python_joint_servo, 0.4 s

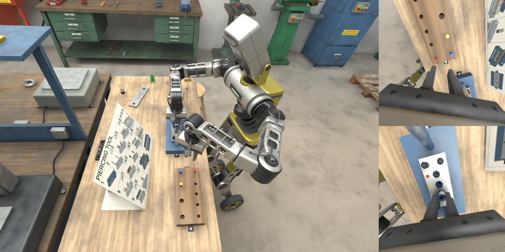R joints 76 27 -78 106 79 -98 2, 402 -68 76, 0 0 -100, 96 -26 0, 18. L joints 101 52 -89 108 99 -97 101, 419 219 176, 0 1 -100, 70 -71 0, 29. Torso joints 416. Base. Camera 631 694 921, -26 -64 -73, -95 32 5
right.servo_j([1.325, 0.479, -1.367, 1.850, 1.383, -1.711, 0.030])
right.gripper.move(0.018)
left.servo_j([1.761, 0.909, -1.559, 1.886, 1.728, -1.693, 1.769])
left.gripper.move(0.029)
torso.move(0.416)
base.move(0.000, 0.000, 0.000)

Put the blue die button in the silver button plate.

right.servo_j([1.307, 0.479, -1.379, 1.847, 1.363, -1.694, 0.027])
right.gripper.move(0.000)
